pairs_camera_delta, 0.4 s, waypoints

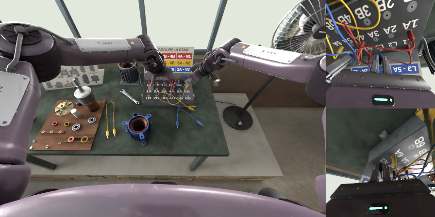R 136 -153 742, -41 22 88, -61 65 -45, 9. L 3 -163 724, 21 8 98, -92 -31 22, 9. Base. Head 2 55. Camera 589, 0 -58 -82

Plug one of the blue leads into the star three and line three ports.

R: position x=-1 y=-1 z=+1 rotation rx=-0.6 ry=+0.7 rz=+0.2 grip=-9 | L: position x=+1 y=-1 z=+3 rotation rx=-0.1 ry=-0.1 rz=+0.0 grip=-9 | base forward=+0 left=+0 turn_left=+0.0 | head pan=+0.1 tilt=+0.0
